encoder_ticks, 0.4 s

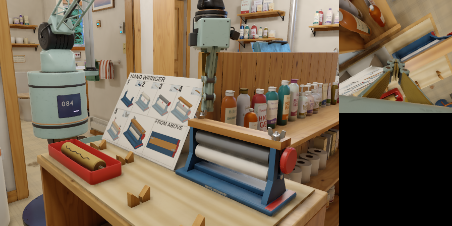R joints -3 55 68 0 57 -49, 1003 52 206, -1 -1 -100, 79 -61 0, 0. Torso joints 206. Camera 1518 -587 358, -71 67 -21, 68 73 0
2012,2678,2823,2043,2695,1493,0,206

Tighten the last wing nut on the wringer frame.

2013,2683,2813,2048,2697,1489,0,206
